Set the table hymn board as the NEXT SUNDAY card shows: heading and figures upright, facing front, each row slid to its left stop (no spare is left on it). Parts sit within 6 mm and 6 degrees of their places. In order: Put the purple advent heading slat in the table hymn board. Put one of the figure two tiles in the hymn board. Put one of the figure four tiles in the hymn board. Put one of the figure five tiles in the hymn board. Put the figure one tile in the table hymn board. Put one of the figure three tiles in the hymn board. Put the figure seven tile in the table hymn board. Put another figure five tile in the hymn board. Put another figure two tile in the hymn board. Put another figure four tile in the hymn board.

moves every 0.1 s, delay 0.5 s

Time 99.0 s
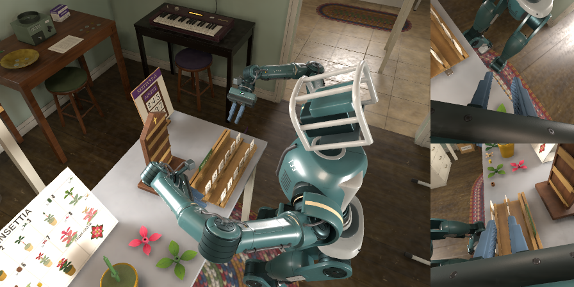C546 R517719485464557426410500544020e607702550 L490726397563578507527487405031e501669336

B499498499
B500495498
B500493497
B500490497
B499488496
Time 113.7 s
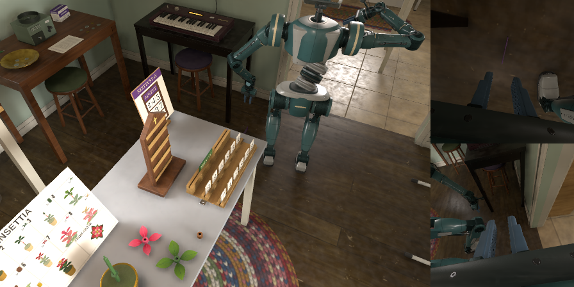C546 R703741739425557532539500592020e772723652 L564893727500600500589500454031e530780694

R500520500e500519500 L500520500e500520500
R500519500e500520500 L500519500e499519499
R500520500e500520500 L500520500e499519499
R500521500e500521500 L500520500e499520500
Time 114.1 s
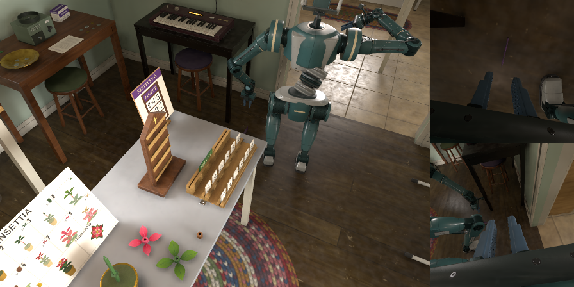C546 R703750739425557532539500592020e772732652 L564902727500600500589500454031e530789694

R500520500e500521500 L500520500e499520500
R500521500e500521500 L500521500e500520500
R500521500e500521500 L500522499e501521499
R500521500e500520500 L500521500e500520499
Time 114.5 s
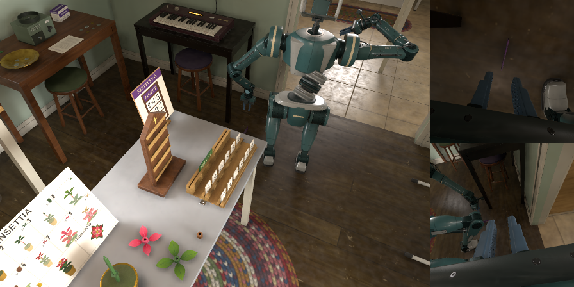C546 R703759739425557532539500592020e772741652 L564911727500600500589500454031e530798694

R500520500e500520500 L500519500e499519500
R500519500e500520500 L500519500e499519500
R500519500e500520500 L500519500e499519500
R500520500e500520500 L500521500e500520500
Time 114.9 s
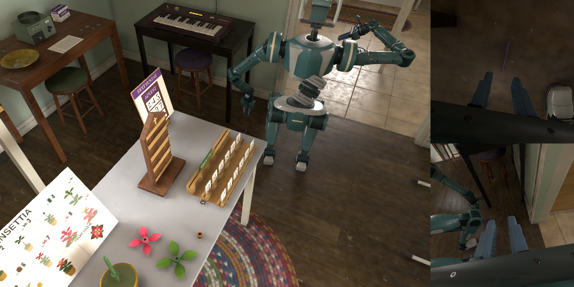C546 R703768739425557532539500592020e772750652 L564921727500600500589500454031e530807694

R500521500e500520500 L500521500e500520500
R500520500e500520500 L500520500e500520499
R500519500e500520500 L500519500e499519499
R500517500e500520501 L500516500e498518500
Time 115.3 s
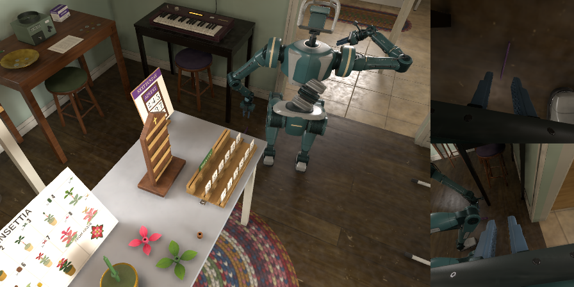C546 R703777739425557532539500592020e772759652 L564929727500600500589500454031e530816694

R500513500e500519501 L500513500e496515500
R500509500e500512501 L500509500e497510500
R500504500e500505500 L500505500
hold
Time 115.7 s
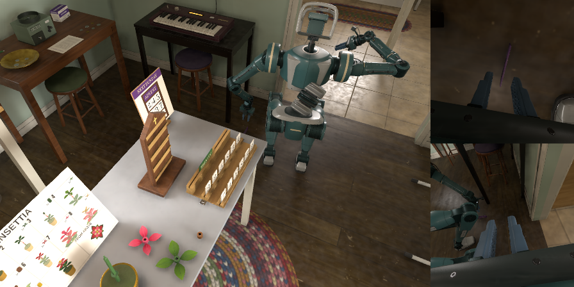C546 R703786739425557532539500592020e772768652 L564938727500600500589500454031e530825694

hold
L501502500501500500489
L502509500
L503517500500499500500
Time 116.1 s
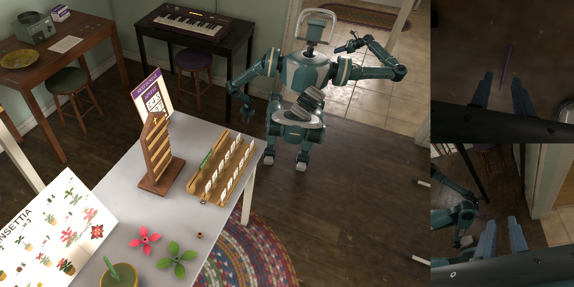C546 R703790739425557532539500592020e772773653 L564942727500600500589500454031e529829694

L505524499
L506528499
L506526499
L504520499500499500500
L502511500
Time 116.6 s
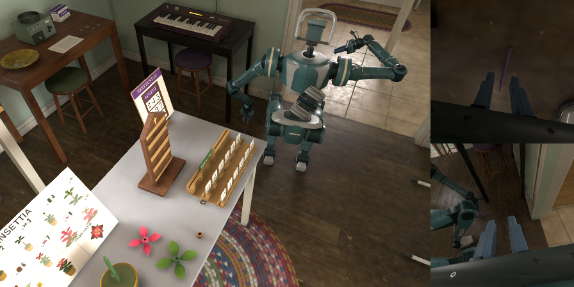C546 R703790739425557532539500592020e772774652 L564944727500600500589500454021e530831693

hold
hold
hold
hold
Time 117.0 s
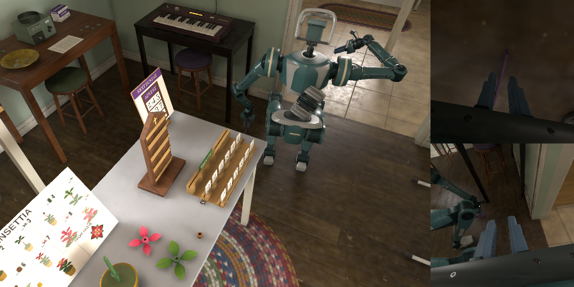C546 R703790739425557532539500592020e772774652 L567955727500600500589500455020e539838694

hold
L498506500
L497512500
L499512500
L499510500500501500500
L500510499
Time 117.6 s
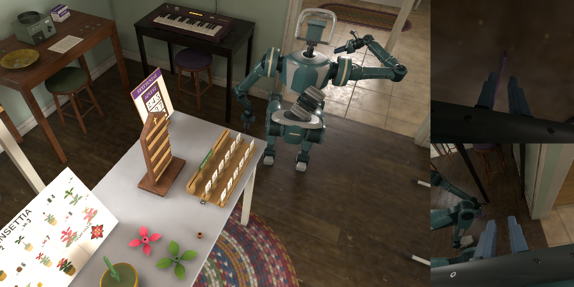C546 R703790739425557532539500592020e772774652 L567958727500600500589500455020e542840695

L500509500
hold
L500501500
hold
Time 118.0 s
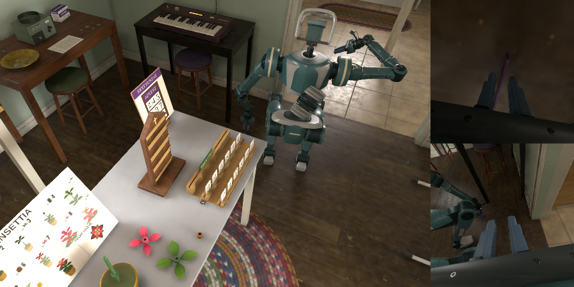C546 R703790739425557532539500592020e772774652 L566962727500600500590500455020e545842696

L500500500500500500496
hold
L500500500500500500496
hold
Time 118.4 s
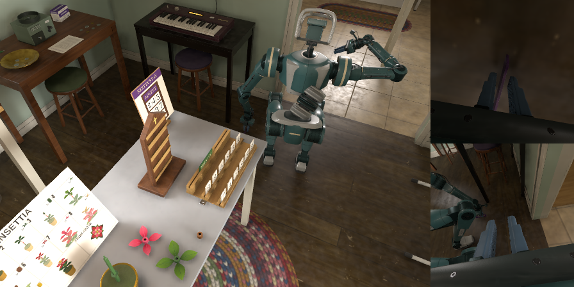C546 R703790739425557532539500592020e772774652 L566965727500600500589500455020e549843697

L500500500500500500497
hold
L500500500500500500497
hold
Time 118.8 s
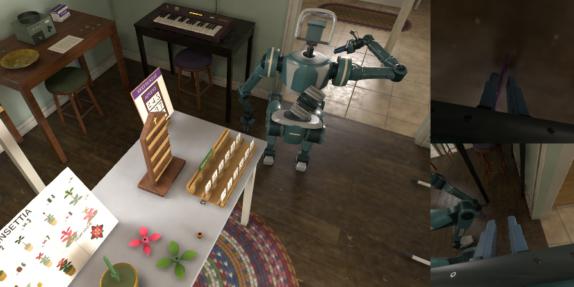C546 R703790739425557532539500592020e772774652 L566965727500600500589500455012e549843697

hold
L500500500500500500497
L500497500
L500490500
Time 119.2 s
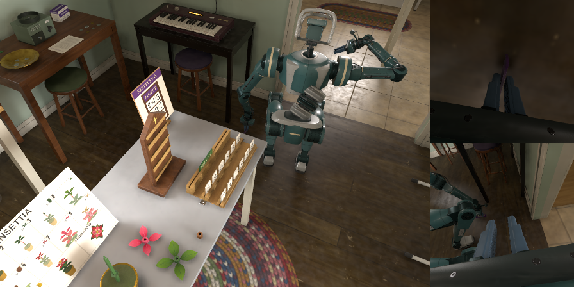C546 R703790739425557532539500592020e772774652 L566965727500600500589500455004e549843697

L499481500500500500505
L499474500
L500471501
L500470501
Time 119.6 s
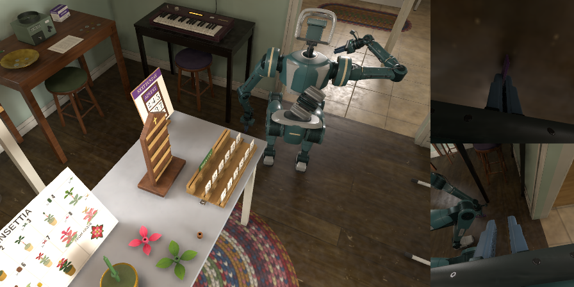C546 R703790739425557532539500592020e772774652 L566965727500600500589500455003e548843697

L500473501
L500479500
L500487500
L500495500
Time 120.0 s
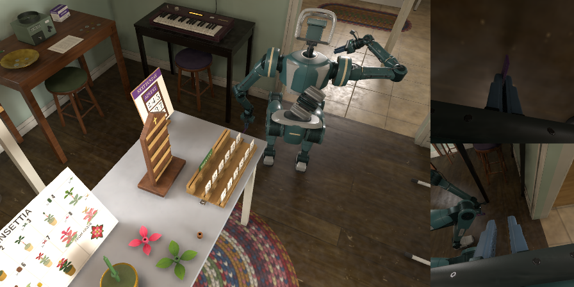C546 R703790739425557532539500592020e772774652 L566954727500600500589500455003e538837694

hold
hold
R500499500 L500499500
R500496500e500496500 L500496500e500495500
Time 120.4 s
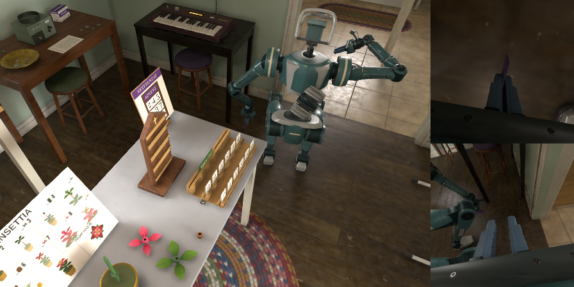C546 R703790739425557532539500592020e772774652 L566945727500600500589500455003e531832693

R500492500e500491500 L500492500e500491500
R500488500e500487500 L500488500e500487500
R500484500e500484500 L500484500e500484500
R500481500e500481500 L500480500e499480500
R500477500e500480501 L500477500e498478499
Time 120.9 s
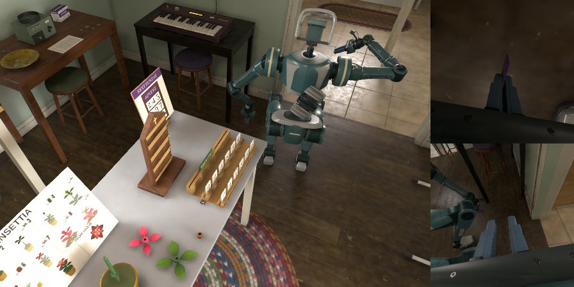C546 R703790739425557532539500592020e772773653 L566944727500600500589500455003e531831693

R500475500e500479501 L500475500e497477499
R500478500e500480501 L500478500e498478500
R500480500e500481500 L500481500e500480500
R500482500e500480500 L500482500e501481500
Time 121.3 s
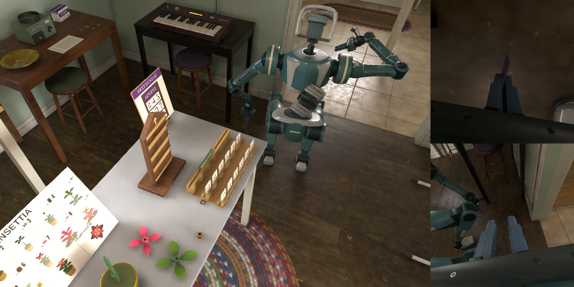C546 R703784739425557532539500592020e772768653 L566939727500600500589500455003e531826693

R500480500e500480500 L500480500e500480500
R500479500e500480500 L500479500e499479500
R500481500e500480500 L500481500e500480500
R500480500e500480500 L500481500e500480500
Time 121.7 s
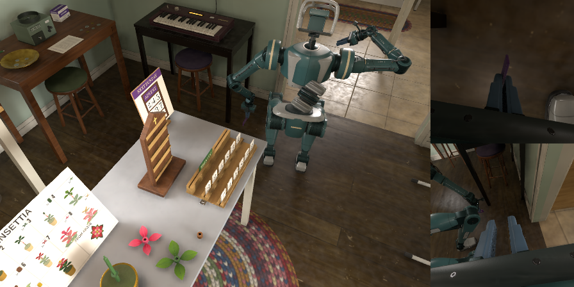C546 R703773739425557532539500592020e772757653 L566927727500600500589500455003e530814693

R500480500e500480500 L500480500e500480499
R500480500e500480500 L500479500e499479499
R500481500e500481500 L501481500e500480500
R500481500e500481500 L500481500e500481500
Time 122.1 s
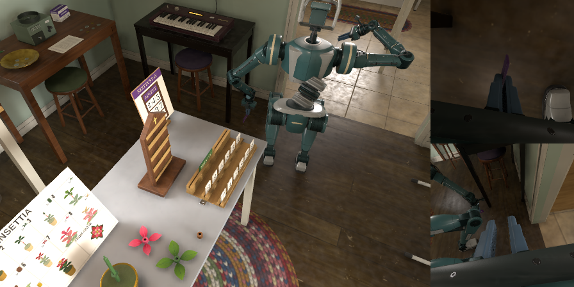C546 R703765739425557532539500592020e772750653 L566919727500600500589500455003e530807693

R500482500e500481500 L500481500e500481500
R500482500e500481500 L500482500e500481500
R500482500e500481500 L500482500e501481500
R500480500e500480500 L500481500e500480500
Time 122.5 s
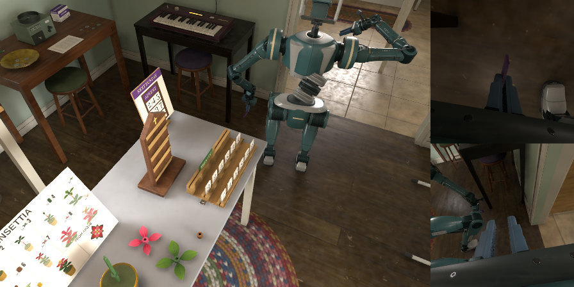C546 R703755739425557532539500592020e772739653 L566909727500600500589500455003e530796693

R500479500e500480500 L500479500e499480500
R500480500e500481500 L500481500e500480500
R500482500e500480500 L500482500e501480500
R500480500e500479500 L500480500e500480500
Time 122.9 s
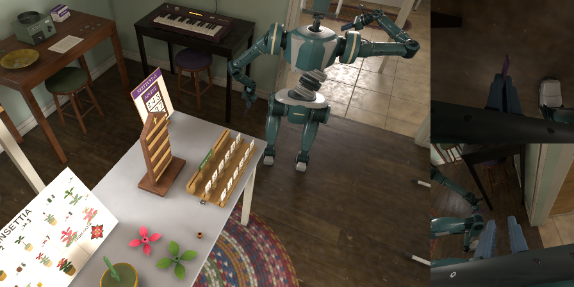C546 R703748739425557532539500592020e772733653 L566902727500600500589500455003e530790693

R500480500e500480500 L500480500e499480499
R500481500e500482500 L500481500e499481499
R500482500e500482500 L500482500e500482500
R500483500e500482500 L500482500e500481500
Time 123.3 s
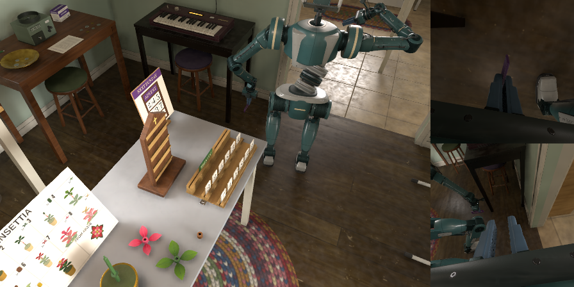C546 R703738739425557532539500592020e772722653 L566892727500600500589500455003e530779693

R500481500e500481500 L500481500e500480500
R500481500e500481500 L500482500e501481500
R500484500e500481499 L500485500e503483500
R500489500e500483498 L500488500e503486500
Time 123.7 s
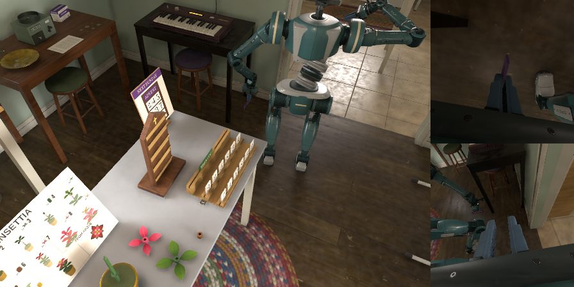C546 R703729739425557532539500592020e772713653 L566884727500600500589500455003e530771693

R500494500e500490499 L500493500e502491500
R500497500
L500499500
hold
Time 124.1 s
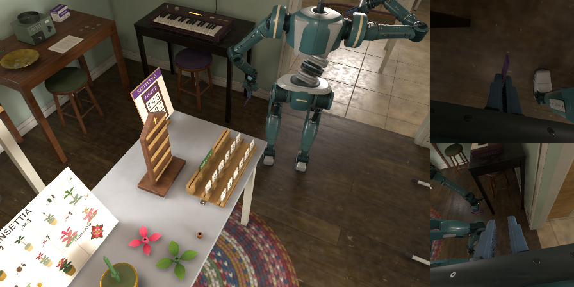C546 R703721739425557532539500592020e772705653 L566876727500600500589500455003e531763693

hold
hold
hold
L502499502501500500500
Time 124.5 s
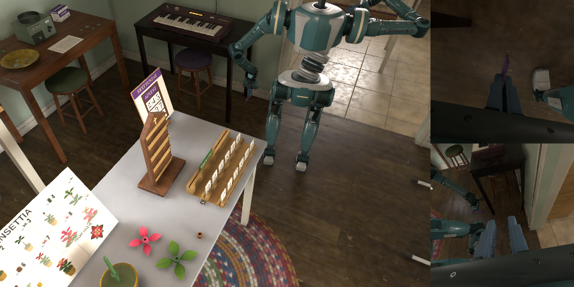C546 R703719739425557532539500592020e772702652 L566873727500600500589500455003e531760693

L507497508501500499500
L513493515502500498500
L520489523503500498500e503501513
L528485532503500497500e505501518
L534479540504501495500e507501521
L542472546506502493500e507499523
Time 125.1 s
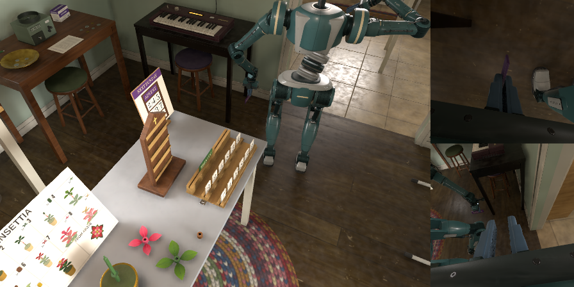C546 R703719739425557532539500592020e772702652 L567873728500600501589500455003e532761694

L551461553509502491500e507497527
L561446560512503487500e507494530
L572425568517505481500e504489531
L582401568524507473500e499484529
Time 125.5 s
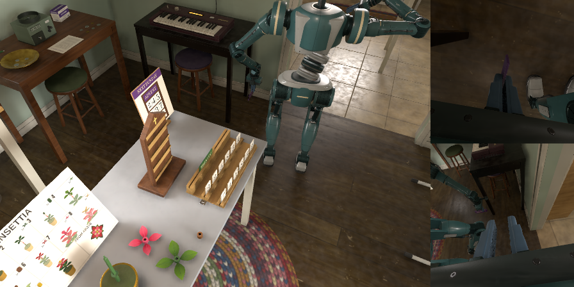C546 R703719739425557532539500592020e772703653 L577867739505600505589498455003e534761701

L579390555527509467500e494482521
L565395537526510466500e491483513
L550407521523510468500e491485508
L540414512520510469500e492485508
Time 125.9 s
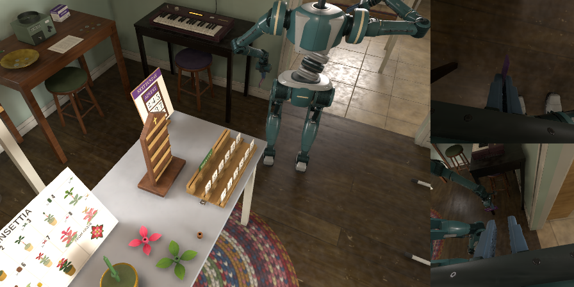C546 R703719739425557532539500592020e772703653 L598850760519597517587492451003e536760710

L534417504518510470500e494485510
L530417497516510471500e496483514
L526415492514510472500
L522414485512511473500
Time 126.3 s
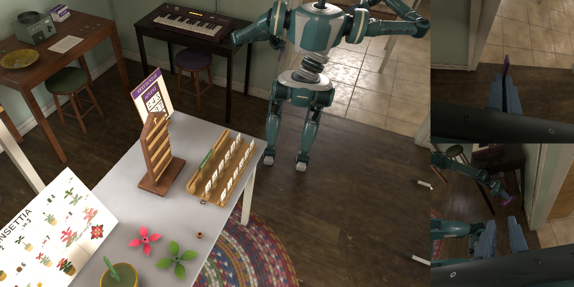C546 R703719739425557532539500592020e772703653 L630805783561567543572477435003e535753720

L517416479510512476500
L512419473507512479500
L508424469505512482500e498476514
L504432468504511484500e498476512
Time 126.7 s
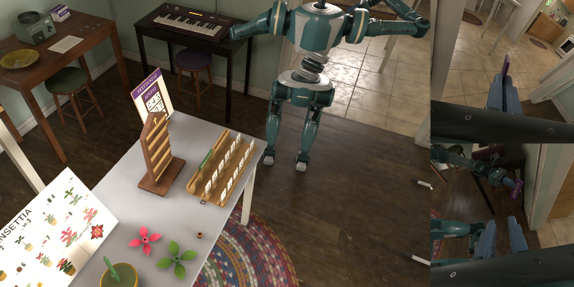C546 R703719739425557532539500592020e772703653 L646767785588520544548469418003e532746725

L501444470503510488500
L499457474502508491500
L498467479501507493500
L498478486501505496500e498490503
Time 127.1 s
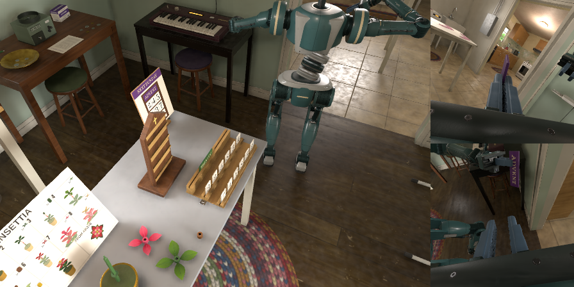C546 R703719739425557532539500592020e772703653 L653725774594477525518469407003e531734734

L499489492e499492502
L500496497500501499500
hold
hold
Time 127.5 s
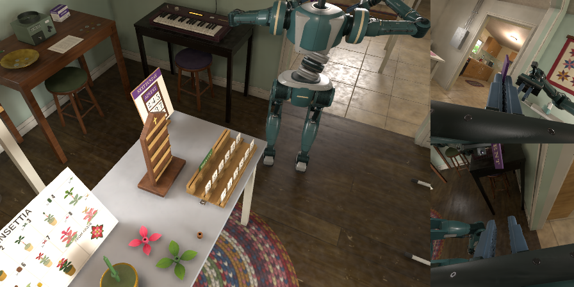C546 R703719739425557532539500592020e772702653 L653704762592462513501470405003e530729736

hold
B499500501
B496501505
B490502513
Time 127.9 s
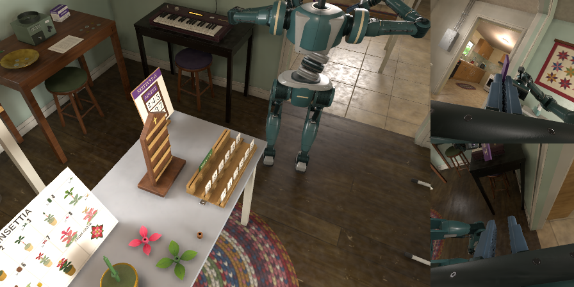C546 R703719739425557532539500592020e772702653 L653698758590458508495471404003e530725737

B482503522
B475503530
B469504538
B464505546
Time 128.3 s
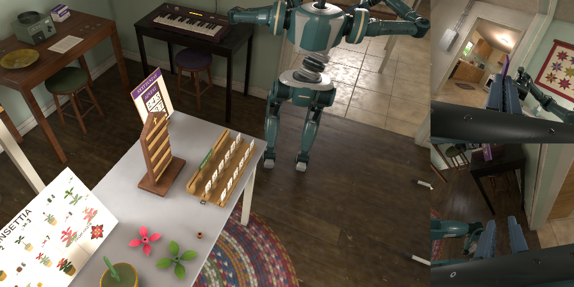C546 R703719739425557532539500592020e772702653 L652698758590458508495471404003e530725736

B458505553
B453505558
B448506564
B444506569
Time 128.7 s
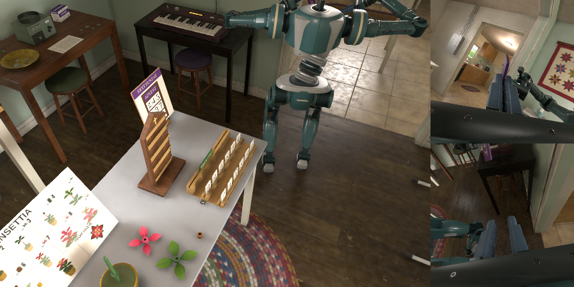C546 R692719735422557525530500595020e768702655 L640698749589458516504471404003e519725716

B441506574
B440506576
B438506578
B436506579
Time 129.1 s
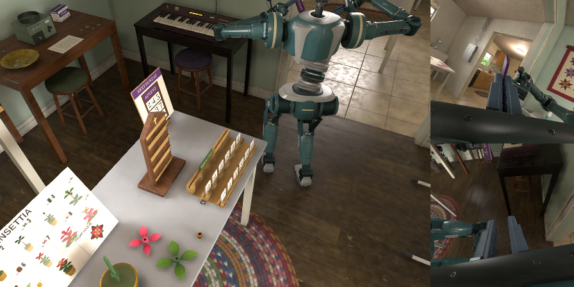C546 R671719724419557511513500599020e760702659 L617698729585458532521471407003e504725675

B436506579
B436506579
B438506578
B440506576
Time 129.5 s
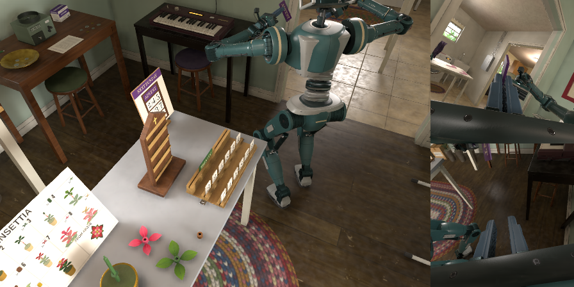C546 R646719704419557491489500599020e749702662 L593698696575458551542471414003e497725617

B443506572
B445506568
B449506563
B454506557
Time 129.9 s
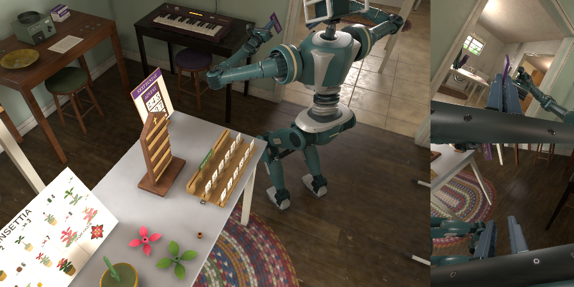C546 R629719681422557474468500595020e740702662 L579698662562458566560471425003e500725571

B460505550
B466504544
B472504536
B478503528
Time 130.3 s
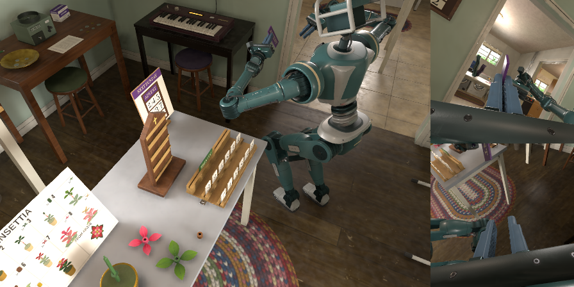C546 R616719652431557456446500584020e727702660 L572698621545458579576471442003e521725507

B484503520
B491502511
hold
B501505502
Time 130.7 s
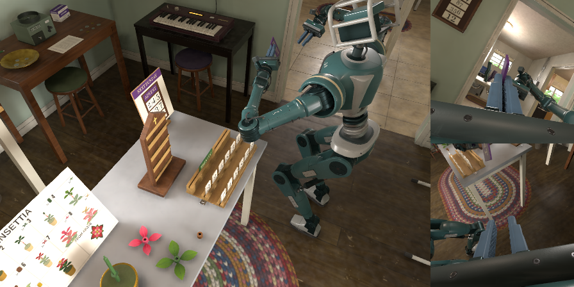C546 R612719634438557447435500576020e720702658 L573698598533458584583471453003e538725478

B501511504
B501518506
B501524508
B501528510
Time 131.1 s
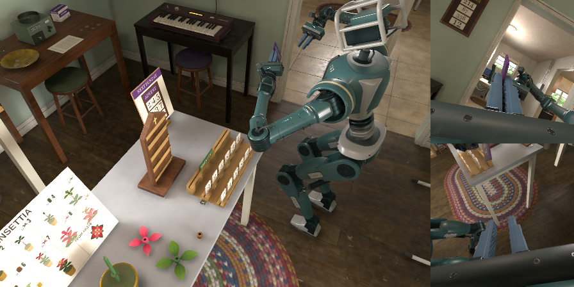C546 R612719629440557445432500573020e719702657 L574698591530458586585471456003e543725470

B500531512
B500533512
B501533512
B502532512
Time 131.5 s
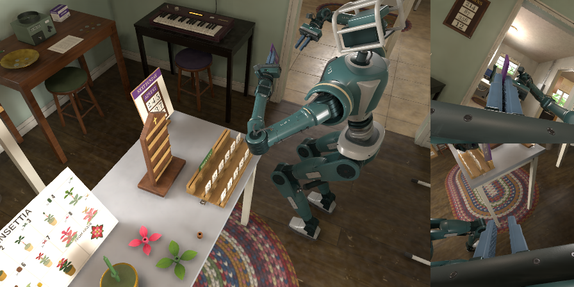C546 R605719623441557443431500572020e712702652 L568698584528458586586471458003e539725463

B501530511
B501527509
B501522508
B501517506
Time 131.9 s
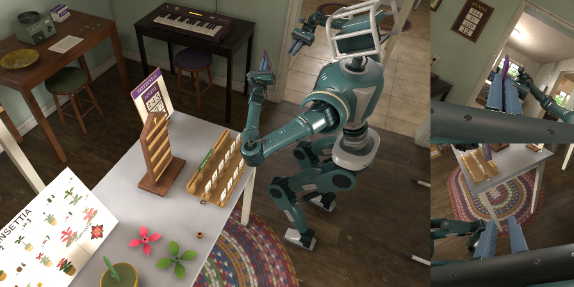C546 R593719610443557441428500570020e699702643 L557698569525458587587471461003e533725447

B500510504
hold
B500501500
hold
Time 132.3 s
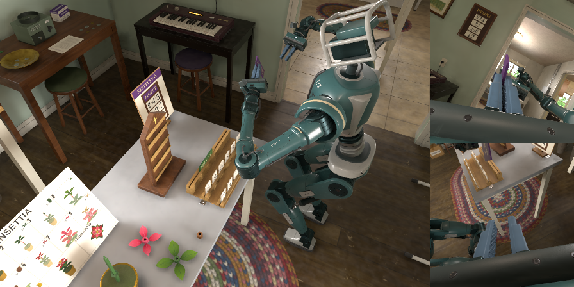C546 R583719598445557440426500567020e687702635 L548698557523458588588471463003e528725434

B500502501
B500504502
B501505502
B501505501
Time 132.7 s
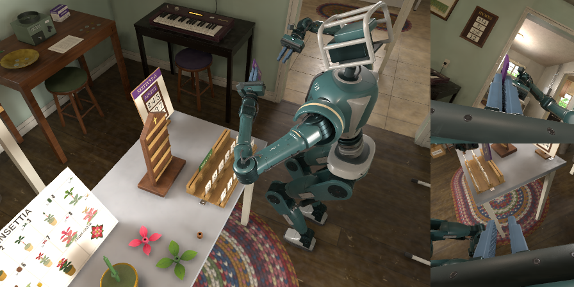C546 R581719596445557439426500567020e685702633 L546698554522458588589471464003e527725431

B500506502
B500507502
B500507503
B500507503
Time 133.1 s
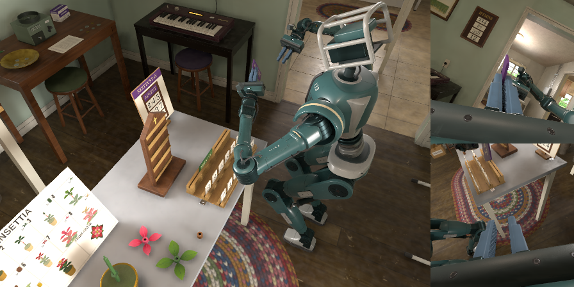C546 R580719594445557439425500567020e684702632 L545698553522458588589471464003e526725429

B501508503
B501509503
B500510503
B500510503
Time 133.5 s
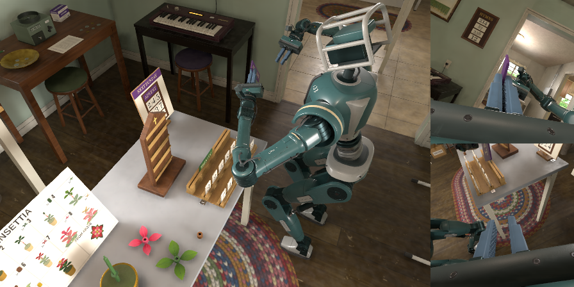C546 R577719592446557439425500566020e681702630 L543698550521458588589471465003e525725426

B501510504
B501510504
B500510504
B500510504
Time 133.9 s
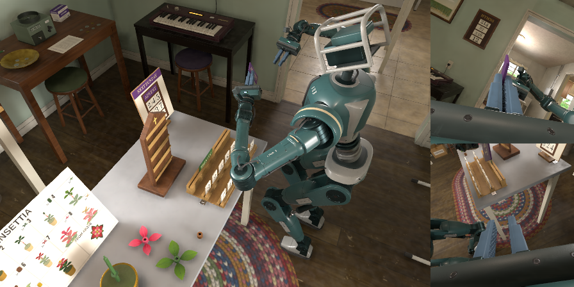C546 R574719588446557438424500565020e678702627 L541698546520458589589471466003e524725422

L500500500 B500511504
B501511503
B501510503
B501510504
